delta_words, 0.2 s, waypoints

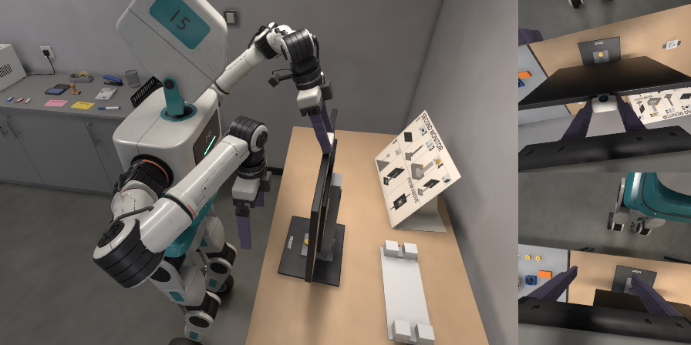R -30 623 549, 0 100 0, 22 0 98, 128. L 168 505 719, 35 93 -9, 26 0 97, 55. Base. Camera 965, -2 65 76, 100 2 0

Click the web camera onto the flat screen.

R right 0 L open 30 B500500500
